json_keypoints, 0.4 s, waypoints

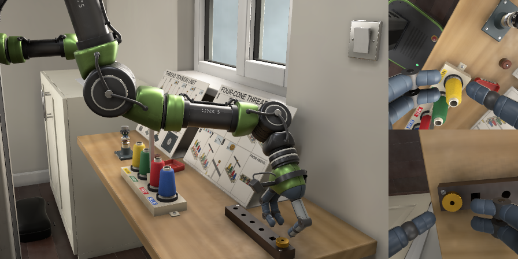R 496 -389 60, 0 0 -100, -9 100 0, 38, tips 0 -28 129, 12 27 131, -12 27 131. L 249 242 190, 0 0 -100, 86 52 0, 27, tips 0 23 129, 12 -21 130, -12 -21 130. Base. Camera 28 -1095 513, 33 90 -27, 94 -34 1
{"right": {"points": [496.6, -388.4, 180.2, 498.8, -417.7, 60.3, 493.7, -360.2, 60.1], "thumb": [0.0, -28.2, 129.4], "index": [11.5, 26.7, 130.5], "middle": [-11.5, 26.7, 130.9]}, "left": {"points": [248.2, 241.8, 309.9, 268.7, 253.8, 189.9, 228.4, 229.4, 189.9], "thumb": [0.0, 22.7, 129.4], "index": [11.5, -21.4, 130.2], "middle": [-11.5, -21.5, 130.3]}, "base": [0.0, 0.0, 0.000]}

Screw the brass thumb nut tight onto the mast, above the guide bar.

{"right": {"points": [494.4, -389.0, 157.9, 497.4, -417.4, 37.9, 492.9, -359.9, 38.0], "thumb": [0.0, -28.5, 129.5], "index": [11.5, 26.2, 130.1], "middle": [-11.5, 26.6, 131.0]}, "left": {"points": [248.2, 241.8, 309.9, 268.7, 253.9, 190.0, 228.3, 229.5, 189.9], "thumb": [0.0, 22.8, 129.5], "index": [11.5, -21.4, 130.1], "middle": [-11.5, -20.7, 130.3]}, "base": [0.1, 0.0, 0.000]}
